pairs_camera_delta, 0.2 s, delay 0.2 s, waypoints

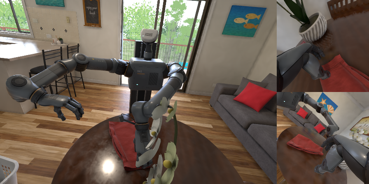R -306 109 573, 27 85 45, 96 -26 -8, 72, tips 16 3 123, 28 91 124, 6 91 124, -17 91 121. L -1 298 569, -11 84 53, -23 -54 81, 55, tips 17 -11 124, 27 -82 125, 6 -82 125, -16 -82 121. Camera 1327, 9 -89 -45

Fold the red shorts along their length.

R: position x=-1 y=+1 z=-1 grip=-1 thumb thumb_x=+0 thumb_y=+0 thumb_z=+0 index index_x=+0 index_y=-1 index_z=+0 middle middle_x=+0 middle_y=+0 middle_z=+0 ring ring_x=+0 ring_y=+0 ring_z=+0 | L: position x=-7 y=+23 z=+11 rotation rx=-0.3 ry=+0.2 rz=-0.1 grip=+1 thumb thumb_x=+0 thumb_y=+0 thumb_z=+0 index index_x=+0 index_y=+1 index_z=+0 middle middle_x=+0 middle_y=+0 middle_z=+0 ring ring_x=+0 ring_y=+1 ring_z=+0
